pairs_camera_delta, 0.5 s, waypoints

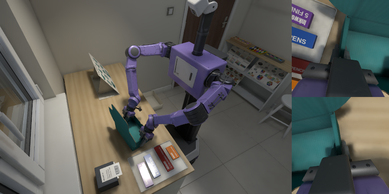R -169 194 1215, -42 82 39, -59 -57 57, 13. L -35 324 1081, -40 83 38, -58 -55 60, 13. Base. Camera 1746, 2 -73 -69

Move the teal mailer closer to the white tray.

R: position x=+0 y=+1 z=+3 rotation rx=+0.9 ry=-0.2 rz=+1.0 grip=+40 | L: position x=+1 y=+3 z=+1 rotation rx=-0.8 ry=+0.5 rz=-0.4 grip=+40 | base forward=+0 left=+0 turn_left=+0.0
